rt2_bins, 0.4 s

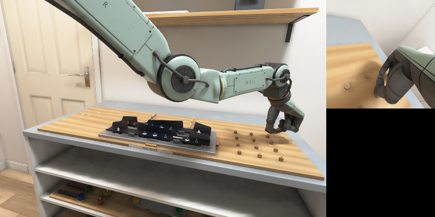R 770 -349 42, 7 9 -99, 81 -59 0, 1, tips 22 40 129, 24 69 131, 8 52 85, -13 49 75. Base. Camera -8 -375 312, 78 56 -27, 59 -81 3

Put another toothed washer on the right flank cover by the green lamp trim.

0 86 160 137 127 129 122 255 128 128 128 128 128 128 128 128 128 128 128 128 128 128 128
